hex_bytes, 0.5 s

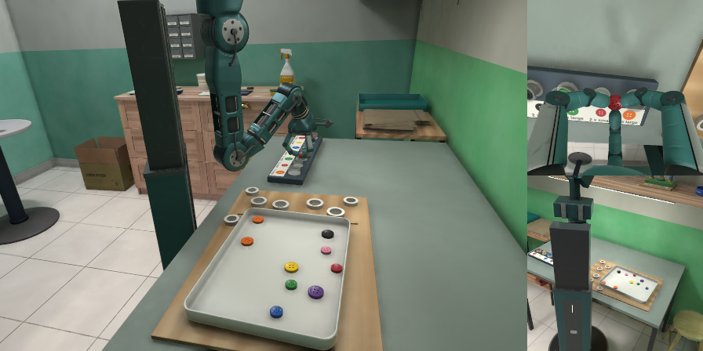R 120 433 1129, 0 100 -1, -65 0 -76, 19, tips 0 -17 136, 16 9 137, -16 9 136. Base. Camera 509, -2 41 91, 100 4 0

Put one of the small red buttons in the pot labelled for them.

6D27608607F380674BF94800800800800800800800800800800800800
